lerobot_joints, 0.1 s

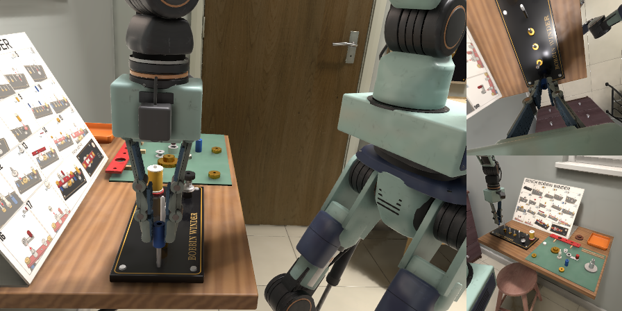R joints -10 41 -2 95 2 44 -59, 554 78 876, 0 0 -100, -92 40 0, 15. Torso joints 360. Base. Camera 689 492 1137, -46 -81 -35, -88 47 7
{"j1.pos": -10.2, "j2.pos": 41.1, "j3.pos": -2.3, "j4.pos": 94.8, "j5.pos": 2.0, "j6.pos": 44.4, "j7.pos": -59.3, "grip.pos": 11, "t1.pos": 359.7, "forward.pos": 0.0, "left.pos": 0.0, "turn_left.pos": 0.0}

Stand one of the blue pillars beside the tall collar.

{"j1.pos": -10.2, "j2.pos": 41.6, "j3.pos": -2.3, "j4.pos": 94.9, "j5.pos": 2.0, "j6.pos": 43.8, "j7.pos": -59.3, "grip.pos": 7, "t1.pos": 359.7, "forward.pos": 0.0, "left.pos": 0.2, "turn_left.pos": 0.0}
